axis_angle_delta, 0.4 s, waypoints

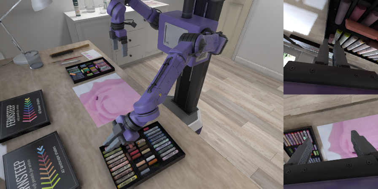R 485 -60 176, 0 0 -100, 0 100 0, 94. L 779 364 37, 66 -21 -72, 7 97 -22, 15. Camera 882 728 581, -44 -63 -64, -82 57 0

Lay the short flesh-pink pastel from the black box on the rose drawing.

right position: 0.0 0.0 0.0
left position: 0.0 -0.2 -0.4; rotation: 1.00 -0.05 0.00 7.6; gripper: 1.1
